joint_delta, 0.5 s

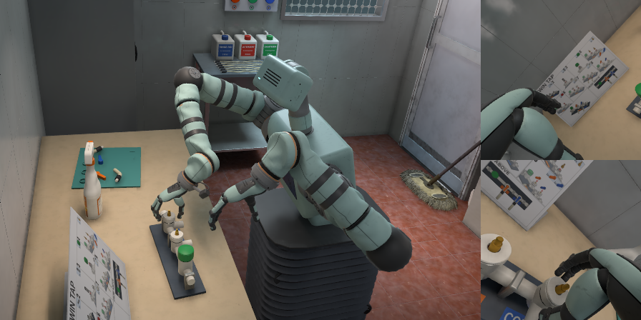R joints 131 34 -107 114 93 -84 147, 494 10 87, 0 0 -100, 99 -14 0, 47, tips 10 9 104, 20 68 105, 6 69 105. L joints -9 101 70 120 137 -113 76, 406 365 329, -1 0 -100, -100 0 1, 81, tips 13 10 103, 18 -89 104, 3 -90 105. Torso joints 127. Base. Camera 676 1163 973, -28 -82 -50, -96 27 8

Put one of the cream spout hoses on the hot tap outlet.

R512508506504516498492499t503501500i500500500m500500500 B500500500
